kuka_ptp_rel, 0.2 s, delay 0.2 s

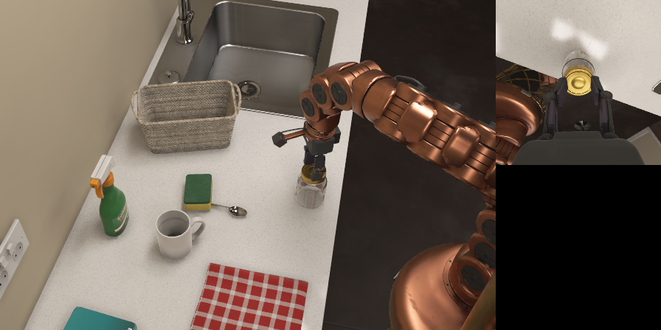R joints -3 3 -24 24 48 25 107, 460 185 120, 2 0 -100, 95 -31 2, 43. Torso joints 589. Camera -269 870 1263, 54 -37 -76, -55 -84 2

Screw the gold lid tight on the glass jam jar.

PTP_REL {A1 1.14, A2 -0.29, A3 -1.25, A4 -0.11, A5 2.46, A6 0.38, A7 11.09}
GRIP(40.7)
